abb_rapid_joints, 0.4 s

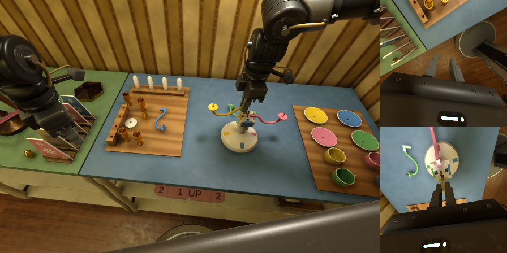R joints 113 35 -116 112 -71 14 85, 492 -252 948, 0 2 -100, -98 17 1, 9. L joints 133 33 -124 132 -60 21 -53, 410 235 1012, 0 0 -100, -83 -55 0, 29. Torso joints 692. Base. Camera 122 -11 1379, 59 -10 -80, -16 -99 0
T_ROB_R: MoveAbsJ [113.5,35.1,-115.6,112.4,-71.1,13.8,85.4], vmax, fine, tool0;
T_ROB_R: g_MoveTo 9.1;
T_ROB_L: MoveAbsJ [132.6,32.8,-124.2,131.7,-60.2,20.5,-52.8], vmax, fine, tool0;
T_ROB_L: g_MoveTo 28.5;
Set_torso [691.5];
Set_base [0.0,0.0,0.0];

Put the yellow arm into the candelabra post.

T_ROB_R: MoveAbsJ [111.0,35.6,-115.9,112.5,-69.6,10.8,85.1], vmax, fine, tool0;
T_ROB_R: g_MoveTo 0.1;
T_ROB_L: MoveAbsJ [132.5,32.7,-124.2,131.6,-60.2,20.5,-52.8], vmax, fine, tool0;
